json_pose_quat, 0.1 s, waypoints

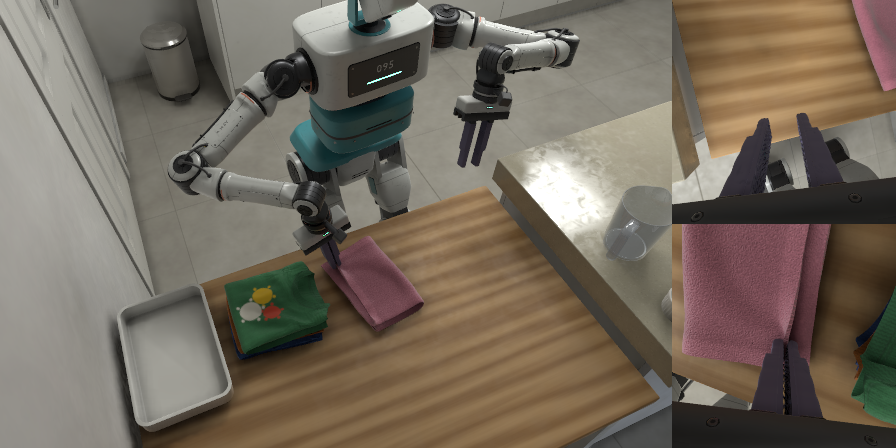R 386 -277 834, 6 18 -98, 6 -98 -18, 3. L 377 120 991, 22 -26 -94, -17 -96 22, 30. Base. Camera 1084 -624 1952, -56 28 -78, 48 88 -2
{"right": {"position": [0.386, -0.277, 0.834], "rotation": [0.091, -0.995, -0.027, -0.031], "gripper": 0.003}, "left": {"position": [0.377, 0.120, 0.991], "rotation": [0.121, 0.983, -0.074, 0.120], "gripper": 0.030}, "base": [0.000, 0.000, 0.000]}

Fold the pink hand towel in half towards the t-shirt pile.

{"right": {"position": [0.389, -0.285, 0.832], "rotation": [0.114, -0.993, -0.027, -0.032], "gripper": 0.005}, "left": {"position": [0.377, 0.119, 0.991], "rotation": [0.123, 0.982, -0.073, 0.119]}, "base": [0.001, 0.000, 0.000]}
